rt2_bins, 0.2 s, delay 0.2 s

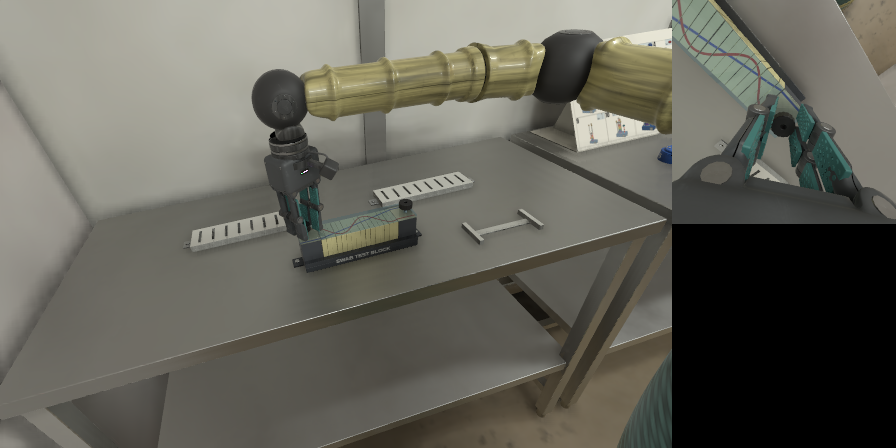R 631 306 96, 0 0 -100, -52 85 0, 26. Base. Camera 96 359 457, 80 -17 -57, -27 -96 -10

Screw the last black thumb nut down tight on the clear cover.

0 128 129 128 128 127 52 255 128 128 128
